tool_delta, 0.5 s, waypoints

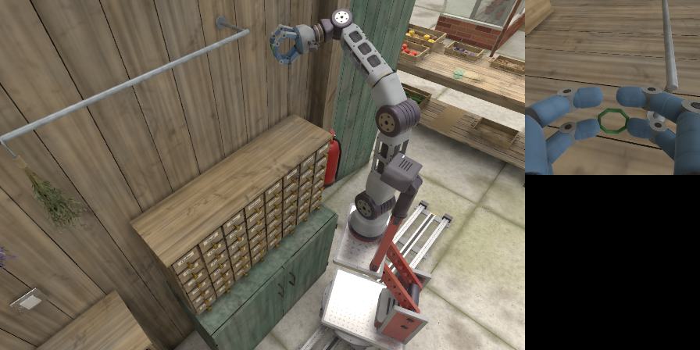R 15 503 1067, -95 22 -24, -20 -97 -11, 11, tips 18 -16 129, 18 11 128, -18 22 130, -18 -21 131. Camera 2368, -3 73 68, 100 4 0

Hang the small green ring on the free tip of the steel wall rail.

R499580513477494508501t500500500i500501500m500492497r500508497
